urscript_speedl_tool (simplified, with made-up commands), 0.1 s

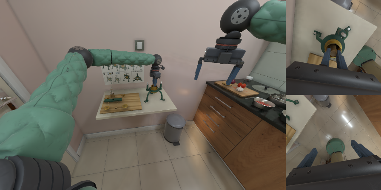R 298 172 383, 0 100 0, 91 0 -41, 110. L 102 392 770, 0 100 0, 33 0 -95, 20. Camera 534, 0 55 83, 100 0 0

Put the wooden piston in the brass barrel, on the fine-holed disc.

right: speedl(in_tool([0.000, 0.000, 0.000, 0.00, 0.00, 0.00]), a=5)
right: rq_move(0)
left: speedl(in_tool([-0.001, -0.002, 0.011, 0.00, 0.00, 0.00]), a=5)
left: rq_move(255)
